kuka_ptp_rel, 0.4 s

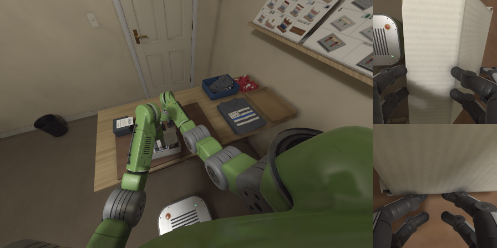R joints -10 35 20 38 154 110 65, 634 -56 863, 1 17 -99, 0 99 17, 19, tips 19 -17 147, 18 18 147, -18 17 147, -18 -17 146. L joints -28 -17 78 56 120 145 -33, 465 6 982, 11 -1 -99, 99 -4 11, 60, tips 18 29 145, 18 -46 147, -18 -47 147, -18 31 145. Torso joints 750. Base. Camera 100 -25 1588, 56 -19 -81, -33 -94 0

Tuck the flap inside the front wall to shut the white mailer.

R: PTP_REL {A1 -0.01, A2 -0.03, A3 0.04, A4 0.02, A5 -0.03, A6 0.05, A7 -0.01}
R: GRIP(16.5)
L: PTP_REL {A1 -0.45, A2 -2.21, A3 1.79, A4 1.31, A5 -0.89, A6 0.63, A7 -0.53}
L: GRIP(54.9)
L: SET_thumb({thumb_x 1.0, thumb_y 6.5, thumb_z 0.5})
L: SET_index({index_x 0.0, index_y 5.9, index_z -1.1})
L: SET_middle({middle_x 0.0, middle_y 5.8, middle_z -1.0})
L: SET_ring({ring_x 0.0, ring_y 3.8, ring_z 1.1})
